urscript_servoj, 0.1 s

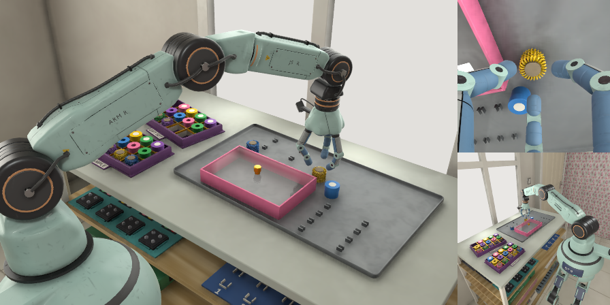R joints 110 65 47 9 71 21, -255 -648 66, 1 0 -100, -70 -72 -1, 44, tips 0 -30 147, 26 15 147, -26 15 147. Torso joints 266. Base. Camera -785 312 737, 56 -64 -52, -76 -65 -2
servoj([1.9203, 1.1283, 0.8236, 0.1546, 1.2454, 0.3693])
rq_move(177)
set_thumb([0.000, -0.030, 0.147])
set_index([0.026, 0.015, 0.147])
set_middle([-0.026, 0.015, 0.147])
set_torso([0.266])
set_base([0.000, 0.000, 0.0000])

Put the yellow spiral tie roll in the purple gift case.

servoj([1.9198, 1.1304, 0.8254, 0.1547, 1.2413, 0.3692])
rq_move(175)
set_middle([-0.025, 0.015, 0.147])
